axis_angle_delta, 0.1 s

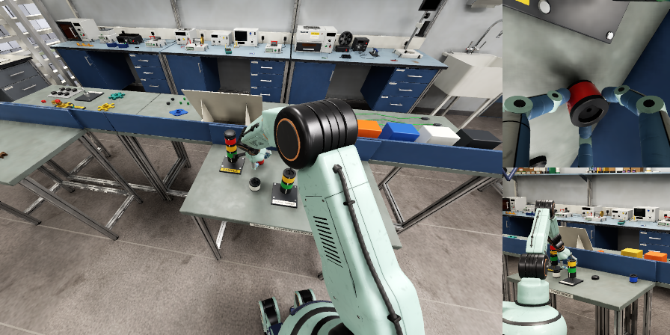R 642 42 903, 45 -28 -85, 72 -45 53, 47, tips 0 -31 145, 28 15 146, -28 14 146. Base. Camera 52 195 1501, 66 -13 -74, -19 -98 0

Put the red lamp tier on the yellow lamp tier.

position: -0.1 -0.2 4.0; rotation: 0.02 0.05 1.00 4.0; gripper: 3.2; thumb: 0.0 0.6 -0.3; index: -1.3 -0.5 -0.4; middle: 1.3 -0.4 -0.4
